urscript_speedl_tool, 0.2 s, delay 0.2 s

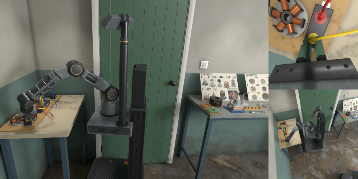R -679 567 998, -30 86 42, 81 0 59, 14. Base. Camera 631, 1 32 95, 100 -5 0

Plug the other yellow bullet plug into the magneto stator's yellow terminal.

speedl(in_tool([0.010, 0.002, -0.053, 0.00, 0.00, 0.00]), a=5)
rq_move(186)
set_base([0.000, 0.000, 0.00])
